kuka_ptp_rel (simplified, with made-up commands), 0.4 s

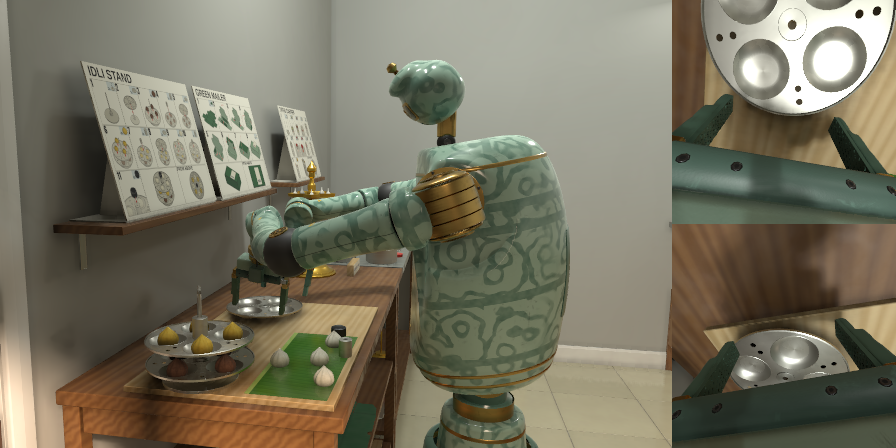R joints 82 60 -82 100 -123 84 104, 529 -303 54, 15 17 -97, -99 0 -16, 110. L joints 80 -6 -76 65 92 -100 8, 538 -112 57, 14 -17 -98, -99 0 -14, 110. Torso joints 270. Base. Camera 74 1203 448, 20 -97 -14, -98 -20 1

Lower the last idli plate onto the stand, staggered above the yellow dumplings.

R: PTP_REL {A1 -0.10, A2 -0.20, A3 -0.03, A4 -0.42, A5 0.05, A6 -0.15, A7 -0.17}
L: PTP_REL {A1 -0.28, A2 -0.19, A3 -0.06, A4 -0.66, A5 -0.44, A6 0.53, A7 -0.63}
